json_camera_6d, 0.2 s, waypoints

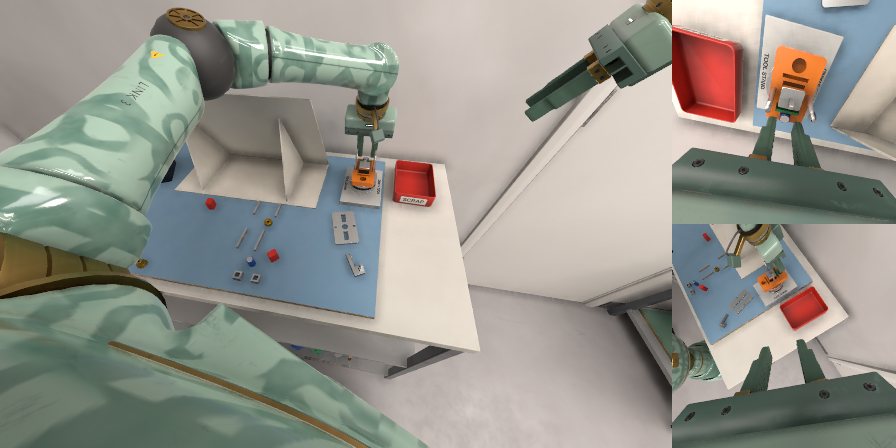R 321 -189 357, -44 34 83, 49 -68 54, 36. L 83 -194 600, 5 42 91, -98 -13 11, 23. Base. Head 30 52. Camera 467, 0 -62 -79
{"right": {"position": [0.321, -0.189, 0.357], "rotation": [-0.753, -0.646, -0.129, 0.494, -0.683, 0.539], "gripper": 0.036}, "left": {"position": [0.083, -0.194, 0.600], "rotation": [-0.166, 0.899, -0.406, -0.985, -0.131, 0.112], "gripper": 0.023}, "base": [0.000, 0.000, 0.000], "head": [0.526, 0.907]}

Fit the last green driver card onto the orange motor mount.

{"right": {"position": [0.321, -0.189, 0.357], "rotation": [-0.753, -0.646, -0.129, 0.494, -0.683, 0.538], "gripper": 0.036}, "left": {"position": [0.077, -0.207, 0.566], "rotation": [-0.176, 0.896, -0.407, -0.983, -0.143, 0.110], "gripper": 0.023}, "base": [0.000, 0.000, 0.000], "head": [0.526, 0.907]}
